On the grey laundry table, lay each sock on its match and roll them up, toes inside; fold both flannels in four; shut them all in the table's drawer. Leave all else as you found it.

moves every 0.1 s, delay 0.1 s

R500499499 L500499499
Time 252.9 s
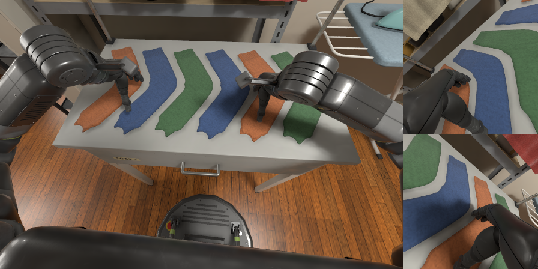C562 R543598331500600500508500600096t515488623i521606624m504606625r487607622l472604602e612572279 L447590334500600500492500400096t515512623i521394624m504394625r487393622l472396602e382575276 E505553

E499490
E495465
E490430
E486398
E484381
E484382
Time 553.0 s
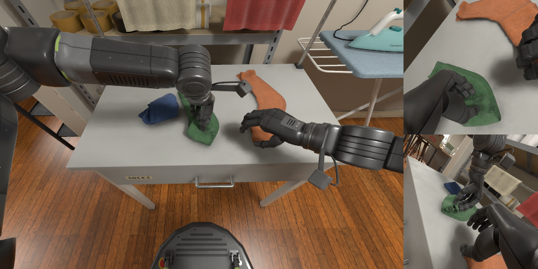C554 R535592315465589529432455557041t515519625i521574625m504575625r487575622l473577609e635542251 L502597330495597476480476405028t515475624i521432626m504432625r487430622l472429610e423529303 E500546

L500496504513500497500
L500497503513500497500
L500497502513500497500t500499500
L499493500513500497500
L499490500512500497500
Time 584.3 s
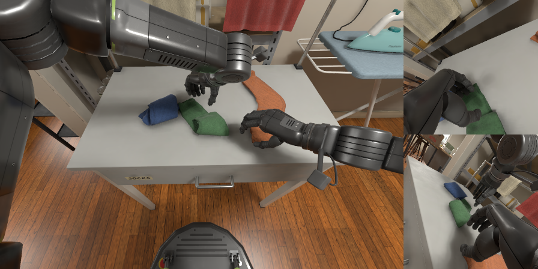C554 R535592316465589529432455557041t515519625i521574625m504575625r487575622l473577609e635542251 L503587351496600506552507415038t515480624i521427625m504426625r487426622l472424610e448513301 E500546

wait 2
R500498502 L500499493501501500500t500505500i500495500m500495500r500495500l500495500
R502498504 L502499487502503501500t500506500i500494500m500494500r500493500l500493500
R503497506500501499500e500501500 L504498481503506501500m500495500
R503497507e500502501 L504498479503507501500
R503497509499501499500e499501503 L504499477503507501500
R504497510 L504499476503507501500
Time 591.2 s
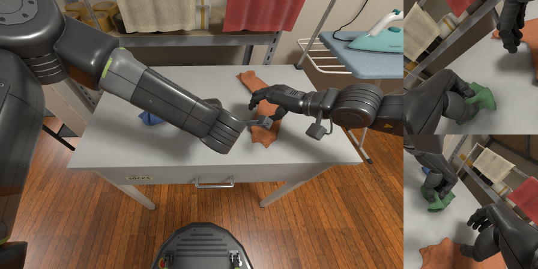C554 R545591338472592527434461564041t515519625i521574625m504575625r487575622l473577609e631535260 L508599334496597525513525404005t515469625i521448626m502449625r487452622l473451609e444520304 E500546

hold
Lt504460482
hold
L499499499
L501498496498500499500m503512494
L504497492496499499500
L505496489494499499500t505460481
L506495488494499499500
L505495490493499499500
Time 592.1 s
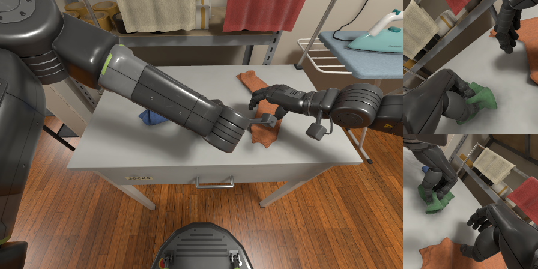C554 R545591338472592527434461564041t515519625i521574625m504575625r487575622l473577609e631535260 L510598331497598519514520403005t515469625i521448626m501450626r487452622l473451609e444520304 E500546

L504495493492499499500
L502495497491499499500
L500494499491498498500
L500494501491498498500e494498500
L500494501491498498500
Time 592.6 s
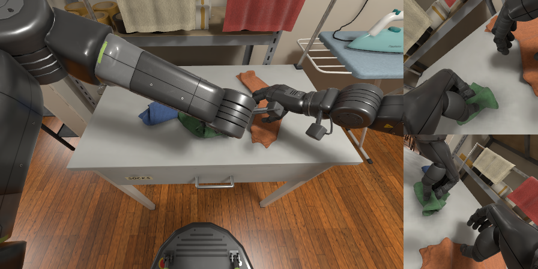C554 R545591338472592527434461564041t515519625i521574625m504575625r487575622l473577609e631535260 L512596328499600506517506402005t515469625i521448626m502450626r488452622l473451609e443520304 E500546

L500494501490498498500
L499494501490498498500
L499495501489498498500t505459481
L499495501489497498500
L499495501489497497500
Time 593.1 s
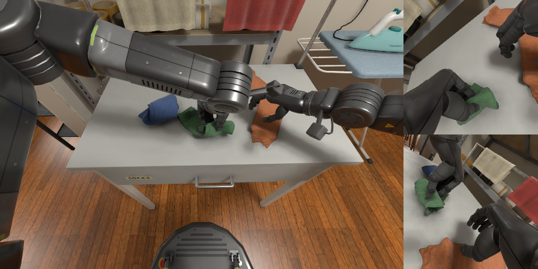C554 R545591338472592527434461564041t515519625i521574625m504575625r487575622l473577609e631535260 L512594328502599489520489403005t515469625i521448626m502450626r488452622l473451609e440520304 E500546

L499495501490496497500
L498495502490495497500
L497496504490494497500
L496496506489494496500
L496496507489494496500
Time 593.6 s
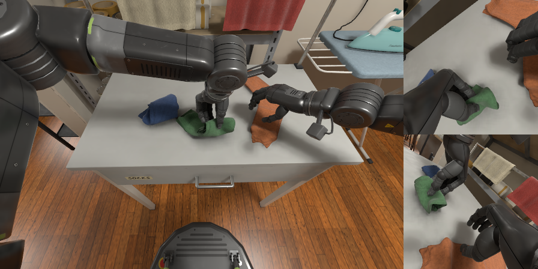C554 R545591338472592527434461564041t515519625i521574625m504575625r487575622l473577609e631535260 L512592329509596473526471408005t515469625i521448626m502450626r488452622l473451609e437523304 E500546

L495496508490494496500
L496496508490495497500
L495497509490494497500
L495497510490494496500
L495497510490494496500e499505501
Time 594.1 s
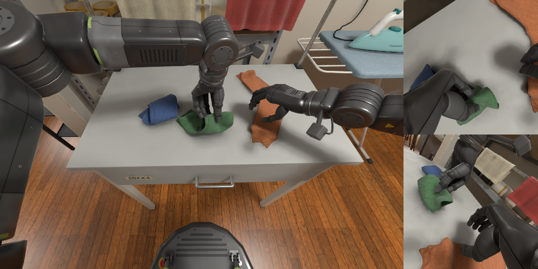C554 R545591338472592527434461564041t515519625i521574625m504575625r487575622l473577609e631535260 L510590333518589458532454417004t515469625i521449626m502450626r488452622l473451609e435527305 E500546

L495498509490494496500e501507502
L495499509491494497500e502507502
L495499509492494497500
L495500509492494496500
L495501508492493496500
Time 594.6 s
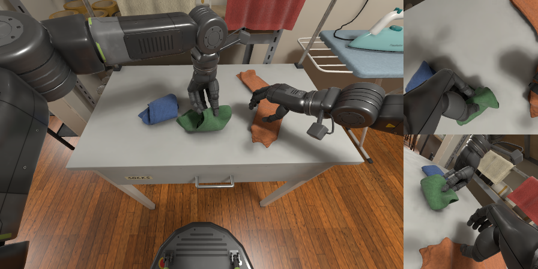C554 R545591338472592527434461564041t515519625i521574625m504575625r487575622l473577609e631535260 L509589337527580447537440429004t515469625i521449626m502450626r488452622l473451609e435530306 E500546

L494503508493493496500
L494503508494493496500
L494504508494494496500t505459481
L495504507494494496500
L495504507494494496500
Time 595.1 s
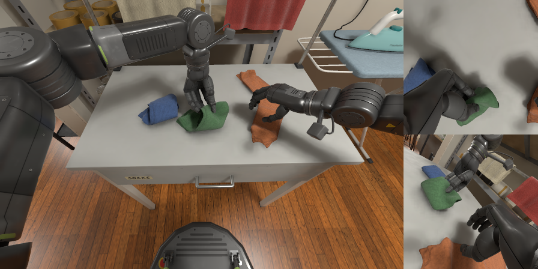C554 R545591338472592527434461564041t515519625i521574625m504575625r487575622l473577609e631535260 L507591341539572442539430440004t515469625i521449626m502450626r488452622l473451609e434535307 E500546

L495505506495494496500
L496506506495495497500
L496508506496496497500
L496510506496496497500
L496510505497496497500
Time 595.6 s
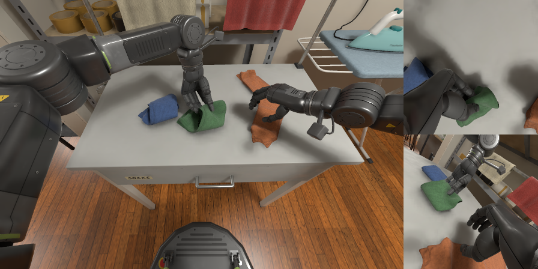C554 R545591338472592527434461564041t515519625i521574625m504575625r487575622l473577609e631535259 L505594345547564440540423450004t515469625i521449626m502450626r488452622l473451609e433540307 E500546

L497507502
L498502500499499499500
hold
hold
hold
L498496499501498501500
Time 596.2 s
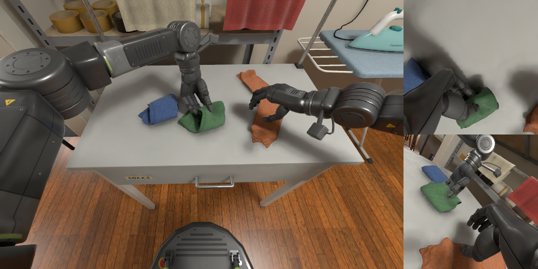C554 R545591338472592527434461564041t515519625i521574625m504575625r487575622l473577609e631535259 L505597346551561440539421453004t515469625i521449626m502450626r488452622l473451609e433543307 E500546

L496493498502496502500
L494490497503495503500
L493490496503494503500
L492490495504493503500
L491492494504492503500e487488496
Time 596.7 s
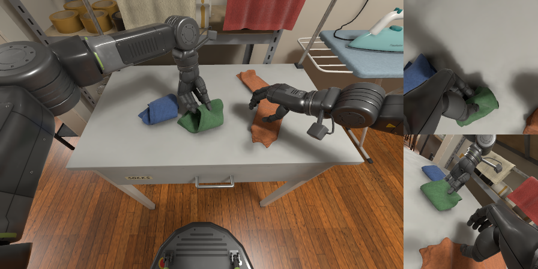C554 R545591338472592527434461564041t515519625i521574625m504575625r487575622l473577609e631535259 L503594345552566446546425453004t515469625i521449626m502450626r488452622l473451609e430540307 E500546

L489494494504491504500e486488495
L488497493502491503500e488490496
L486498493502490503500e485493495
L485498492502490502500
L486499492502490503500
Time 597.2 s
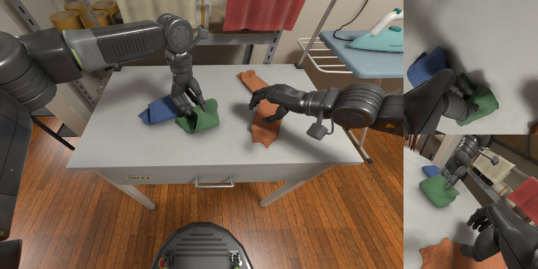C554 R545591338472592527434461564041t515519625i521574625m504575625r487575622l473577609e631535260 L498593343556571458557430457004t514469625i521449626m502450626r488452622l473451609e423535304 E500546

L487499493501491502500
L489501494500491502500
L490502494500492501500
L492504495501493501500
L493503496501494501500
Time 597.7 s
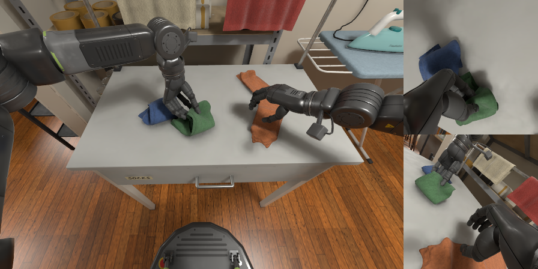C554 R545591338472592527434461564041t515519625i521574625m504575625r487575622l473577609e631535260 L493594341559574467565432465004t514469625i521449626m502450626r488452622l473451609e416534302 E500546

L495502497
hold
hold
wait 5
L500499499500499500500
hold
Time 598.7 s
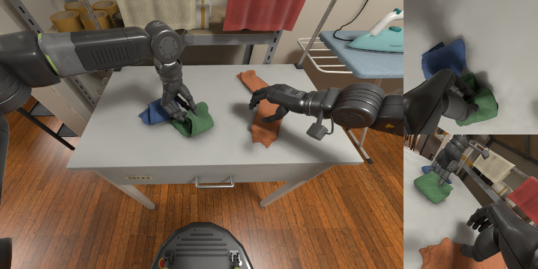C554 R545591338472592527434461564041t515519625i521574625m504575625r487575622l473577609e631535260 L492595340560574470567433467004t514469625i521449626m502450626r488452622l473451609e415534301 E500546

L499499499
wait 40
L498499500500500499500
L496499502499501498500
L494500503498501497500
L493500504498501496500
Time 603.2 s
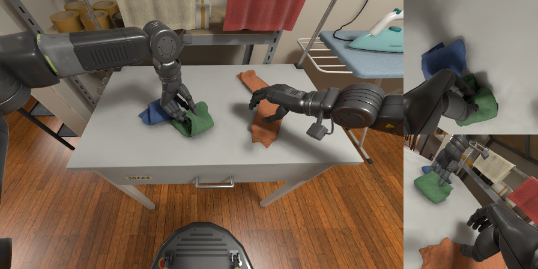C554 R545591338472592527434461564041t515519625i521574625m504575625r487575622l473577609e631535260 L491595341561573470566432468004t514469625i521449626m502450626r488452622l473451609e414534301 E500546

L493500504498501496500
L493500504498501496500
L494501504498501496500
L494503503498501496500
L495504503499501497500
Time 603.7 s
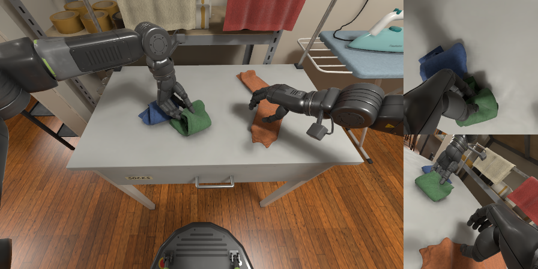C554 R545591338472592527434461564041t515519625i521574625m504575625r487575622l473577609e631535260 L489595343565568466560427469004t514469625i521449626m502450626r488452622l473451609e411537300 E500546

L495504502499501498500
L497501501
L498500500
hold
hold
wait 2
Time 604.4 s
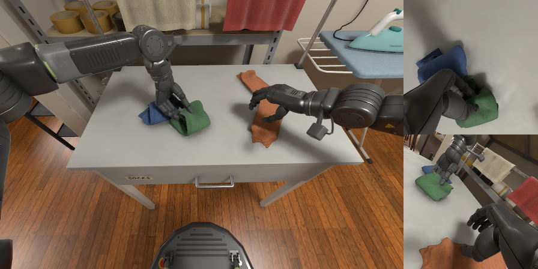C554 R545591338472592527434461564041t515519625i521574625m504575625r487575622l473577609e631535260 L487597344566566464558425469004t514469625i521449626m502450626r488452622l473451609e411539300 E500546

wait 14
L499496498t505461483i498522490r500499500l499499501
L499494498t503475491i499507497m502502498r500496500l498492502
L498493499502500504500t502498498i500487501m502486500r499483501l498481501
L496495500505500508500t501510499i500477501m501481500r499474501l501479500
L496495500507500511500t501514499i500480499m502484499r501480500l501484499e508483501
L496496500507500512500t500514500i500485498m501486499r501489499l501492499
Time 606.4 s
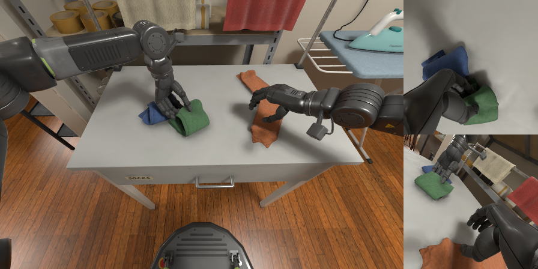C554 R545591338472592527434461564041t515519625i521574625m504575625r487575622l473577609e631535260 L486595344562572467563430466024t515473624i521433627m503434626r487431623l471431610e411537300 E500546

L497496501507500513500t500505500i500495499m501493500l501494499
L497497501506500513500i500499499m500497500
L497498500507500512500t500499500i500501500
L497497500507500512500t500499500i500501500
L497498500507500512500
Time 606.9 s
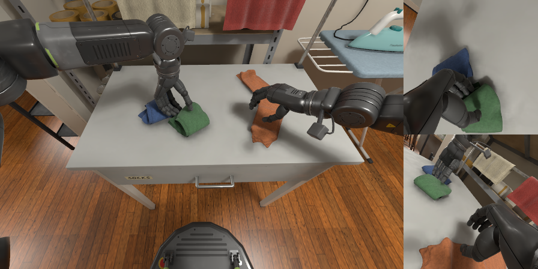C554 R545591338472592527434461564041t515519625i521574625m504575625r487575622l473577609e631535259 L484594345545586476576449460041t515481624i521425625m504425625r488425622l473423609e417529301 E500546

L497498500506500512500
L498500500506500512500
L499499499507500512500
L500496499507500512500
L500492498507500512500
